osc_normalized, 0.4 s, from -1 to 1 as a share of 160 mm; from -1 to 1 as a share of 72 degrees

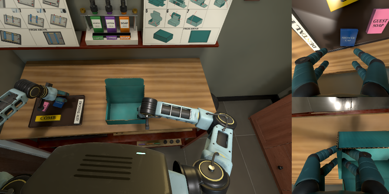R 416 -107 836, 26 -1 -97, 3 100 -1, 3, tips 18 -11 128, 19 8 129, -19 8 129, -19 -11 130. L 538 362 860, 35 -12 -93, 32 95 0, 62, tips 18 39 131, 19 -39 131, -19 -39 131, -19 39 131. Base. Camera 95 -36 1637, 47 -9 -88, -8 -100 6

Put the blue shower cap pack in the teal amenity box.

[0.000, -0.006, -0.001, 0.000, 0.000, 0.000, 1.00, 0.000, 0.000, 0.000, 0.000, 0.000, 0.000, 0.000, 0.000, 0.000, 0.000, 0.000, 0.000, 0.000, -0.006, 0.003, 0.000, 0.000, 0.000, -0.11, 0.000, 0.000, 0.000, 0.000, 0.000, 0.000, 0.000, 0.000, 0.000, 0.000, 0.000, 0.000, 0.035, 0.137, 0.000]
